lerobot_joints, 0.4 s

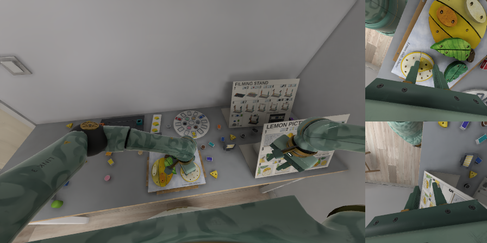R joints 41 98 -69 135 92 -75 133, 243 -400 192, 0 0 -100, 93 36 0, 32. L joints 70 0 -112 87 89 -82 50, 319 -48 59, 0 1 -100, 94 34 0, 34. Torso joints 436. Base. Head -8 50. Camera 113 -11 669, 64 -9 -77, -14 -99 0
{"right_j1.pos": 40.8, "right_j2.pos": 97.9, "right_j3.pos": -69.1, "right_j4.pos": 135.5, "right_j5.pos": 92.1, "right_j6.pos": -75.4, "right_j7.pos": 133.4, "right_grip.pos": 29, "left_j1.pos": 69.8, "left_j2.pos": 0.3, "left_j3.pos": -111.9, "left_j4.pos": 87.5, "left_j5.pos": 89.5, "left_j6.pos": -81.9, "left_j7.pos": 49.8, "left_grip.pos": 31, "t1.pos": 436.1, "forward.pos": 0.0, "left.pos": 0.0, "turn_left.pos": 0.0, "pan.pos": -8.1, "tilt.pos": 50.1}

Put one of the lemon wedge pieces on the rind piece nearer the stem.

{"right_j1.pos": 40.8, "right_j2.pos": 97.9, "right_j3.pos": -69.1, "right_j4.pos": 135.5, "right_j5.pos": 92.1, "right_j6.pos": -75.3, "right_j7.pos": 133.3, "right_grip.pos": 29, "left_j1.pos": 69.0, "left_j2.pos": 0.3, "left_j3.pos": -112.2, "left_j4.pos": 86.7, "left_j5.pos": 88.6, "left_j6.pos": -81.3, "left_j7.pos": 49.3, "left_grip.pos": 19, "t1.pos": 436.1, "forward.pos": 0.0, "left.pos": 0.0, "turn_left.pos": 0.0, "pan.pos": -8.1, "tilt.pos": 50.1}
